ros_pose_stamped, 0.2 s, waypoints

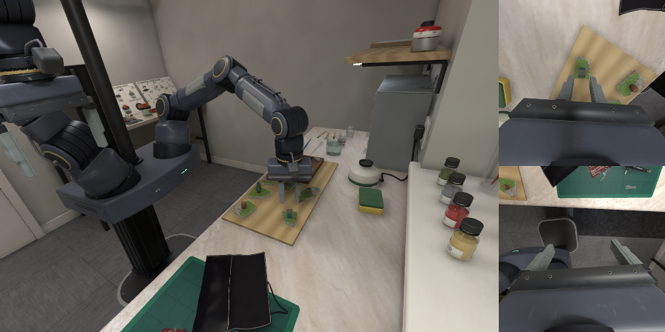R 313 -326 1117, 0 0 -100, 0 -100 0, 110. L 618 -8 865, 0 0 -100, -96 -28 0, 30. Base. Camera 762 -512 1253, -41 79 -47, 90 42 -9
right_pose: {position: {x: 0.3131, y: -0.3261, z: 1.1173}, orientation: {x: -1.000, y: 0.000, z: 0.001, w: 0.000}}
right_gripper: {position: 0.1100}
left_pose: {position: {x: 0.6182, y: -0.0082, z: 0.8648}, orientation: {x: 0.801, y: -0.599, z: 0.000, w: 0.001}}
left_gripper: {position: 0.0298}
base: {forward: 0.0000, left: 0.0000, turn_left: 0.000}

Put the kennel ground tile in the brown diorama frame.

left_pose: {position: {x: 0.6175, y: -0.0074, z: 0.8555}, orientation: {x: 0.799, y: -0.601, z: 0.000, w: 0.001}}
base: {forward: -0.0001, left: 0.0000, turn_left: 0.000}
